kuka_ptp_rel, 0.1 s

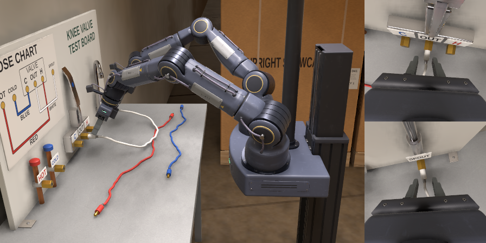R joints 21 46 20 69 -47 41 19, 686 -341 103, 47 -5 -88, -11 -99 -1, 36. L joints -23 66 8 54 -52 51 55, 693 -35 102, 49 4 -87, 8 -100 0, 36. Torso joints 527. Base. Camera 202 1351 701, 10 -92 -38, -99 -10 -3

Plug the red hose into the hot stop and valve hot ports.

R: PTP_REL {A1 -1.71, A2 -1.62, A3 -2.41, A4 2.04, A5 -0.84, A6 -0.02, A7 5.59}
L: PTP_REL {A1 -0.60, A2 -2.14, A3 -1.54, A4 3.18, A5 -0.22, A6 -0.28, A7 4.39}
